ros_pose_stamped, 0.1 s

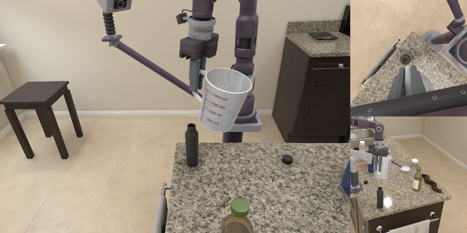R 308 -167 1203, -6 -9 -99, -81 58 0, 12. Camera 974 -159 1503, -85 -10 -52, -8 100 -6
pose: {position: {x: 0.3077, y: -0.1674, z: 1.2027}, orientation: {x: 0.457, y: -0.888, z: 0.026, w: 0.048}}
gripper: {position: 0.0117}

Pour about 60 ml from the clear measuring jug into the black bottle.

pose: {position: {x: 0.3288, y: -0.1314, z: 1.1651}, orientation: {x: 0.458, y: -0.889, z: -0.010, w: -0.019}}
gripper: {position: 0.0005}
